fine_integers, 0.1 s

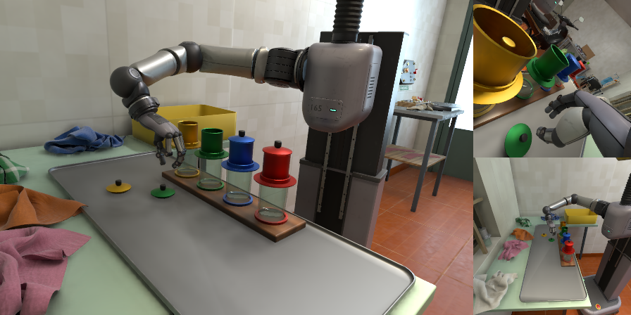R 434 -234 91, -1 7 -100, -16 99 7, 25, tips 12 21 104, 20 58 105, 5 59 105, -8 34 55. Base. Camera 910 288 327, -78 -55 -30, -59 81 6
43390,-23405,9081,2446,-31218,-1071,2517,1224,2051,10436,2004,5804,10506,544,5852,10539,-805,3373,5501,0,0,0

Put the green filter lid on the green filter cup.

43978,-24825,4668,2442,-31254,-984,2482,1236,2037,10439,2001,5811,10504,551,5901,10533,-807,3382,5454,-13,7,0
